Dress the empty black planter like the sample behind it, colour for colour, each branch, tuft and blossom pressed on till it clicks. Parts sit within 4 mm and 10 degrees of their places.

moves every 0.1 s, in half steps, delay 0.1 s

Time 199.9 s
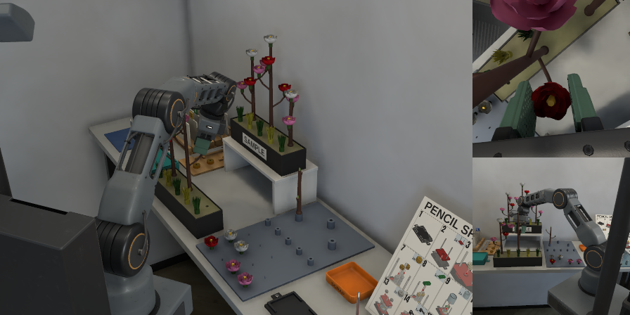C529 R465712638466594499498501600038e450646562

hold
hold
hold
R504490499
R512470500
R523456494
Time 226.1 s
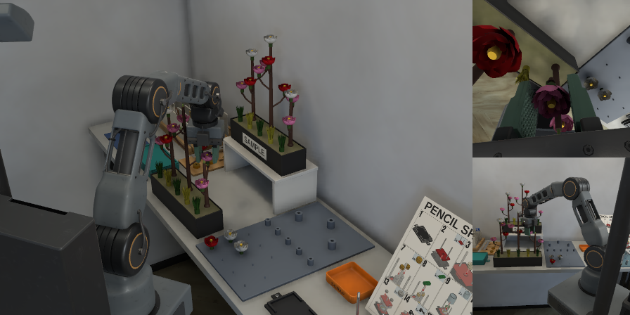C529 R471713623499600500599501484036e443633549

R500520500
R500518500
R500508500
R500498500
R500496500
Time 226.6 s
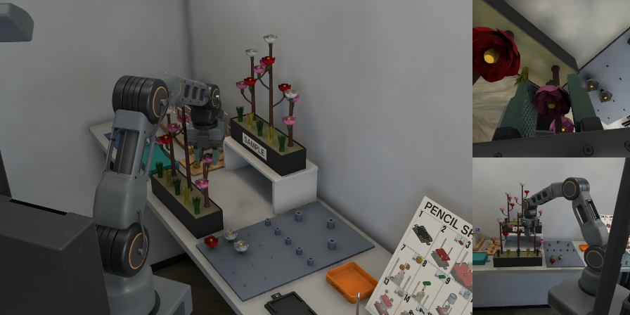C529 R471714623500600500599500484036e443633549

hold
hold
R502496500500500500512
hold
hold
hold
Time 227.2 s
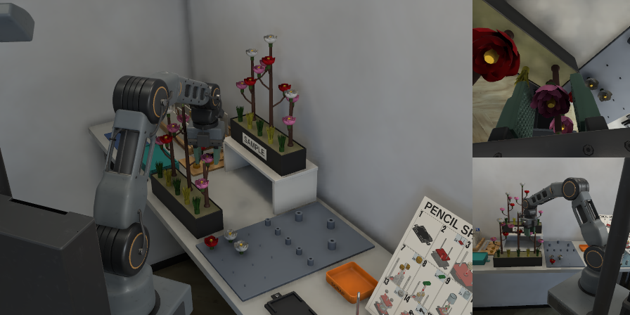C529 R472714623499600499599501484048e443633549

hold
hold
R498490500
R500470500
R503454496
R508452487
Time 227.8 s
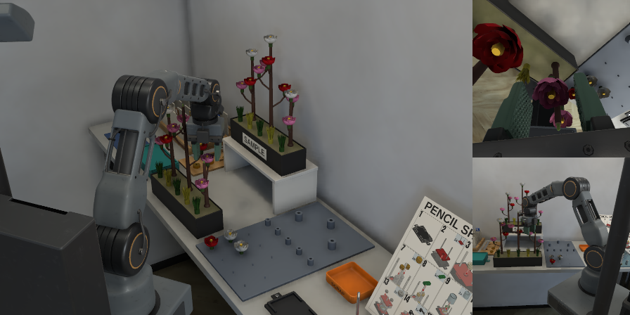C529 R472708623499600500599501484048e443632548

R519458473
R533466455500502500500
R542484437
R547506421
R546528415
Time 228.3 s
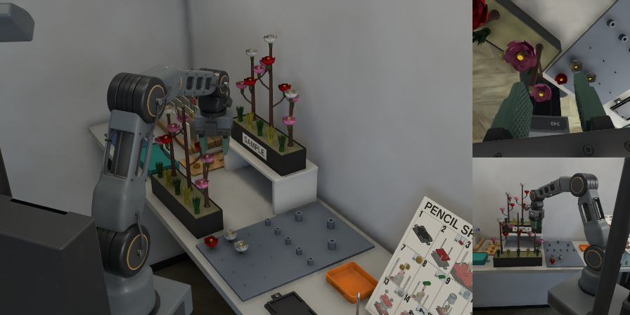C529 R480702610499600500599501484048e443627538

R542546414500502500500
R535562419
R528572424498502498500
R521578429498502498500
R518582434500502500500
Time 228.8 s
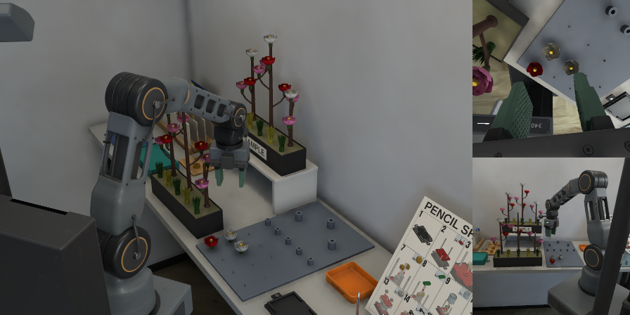C529 R488716591500600500598500482048e444625531

R515586440500502500500
R514590448
R510584457498502500500
R508574467500502500500
R508558477
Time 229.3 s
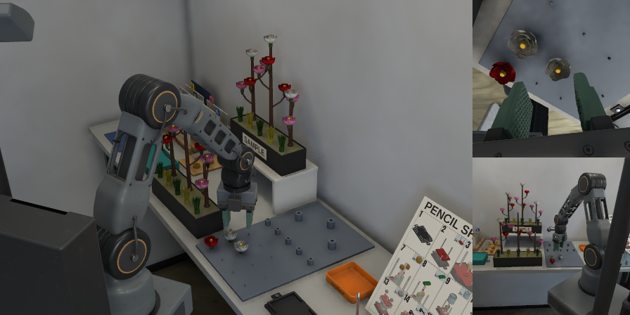C529 R492740577499600500598501480048e452628534

R507542487
R503526494
hold
hold
hold
